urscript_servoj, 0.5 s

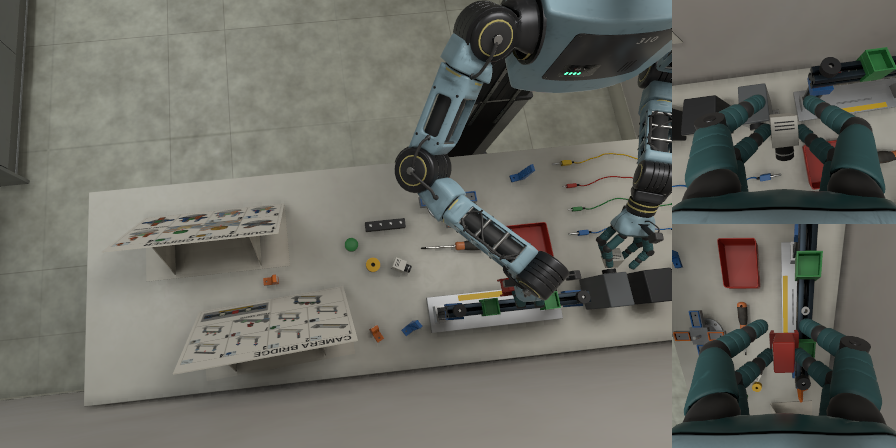R joints 42 27 -41 90 58 -97 40, 503 -121 299, 0 25 -97, 100 1 0, 31, tips 18 -24 131, 19 24 131, -19 17 130, -19 -17 130. L joints -14 16 -21 122 -4 -60 110, 463 150 239, 70 -11 -71, -15 -99 0, 38, tips 18 27 131, 19 -27 131, -19 -21 131, -19 20 130. Torso joints 930. Base. Camera 564 -563 1315, -23 3 -97, 10 99 1
servoj([0.7396, 0.4685, -0.7236, 1.5724, 1.0152, -1.7013, 0.7009]) # right
rq_move(183) # right
set_thumb([0.018, -0.024, 0.131]) # right
set_index([0.019, 0.024, 0.131]) # right
set_middle([-0.019, 0.017, 0.130]) # right
set_ring([-0.019, -0.017, 0.130]) # right
servoj([-0.2358, 0.2860, -0.3584, 2.1294, -0.0742, -1.0514, 1.9197]) # left
rq_move(167) # left
set_thumb([0.018, 0.027, 0.131]) # left
set_index([0.019, -0.027, 0.131]) # left
set_middle([-0.019, -0.021, 0.131]) # left
set_ring([-0.019, 0.020, 0.130]) # left
set_torso([0.930])
set_base([0.000, 0.000, 0.0000])

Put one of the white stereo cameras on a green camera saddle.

servoj([0.8192, 0.3767, -0.7526, 1.3254, 0.9803, -1.6270, 0.5883]) # right
rq_move(184) # right
set_middle([-0.019, 0.000, 0.123]) # right
set_ring([-0.019, -0.001, 0.123]) # right
servoj([-0.2397, 0.2873, -0.3580, 2.1333, -0.0755, -1.0496, 1.9203]) # left
set_middle([-0.019, -0.004, 0.125]) # left
set_ring([-0.019, 0.004, 0.125]) # left
set_base([0.000, 0.000, -0.0001])
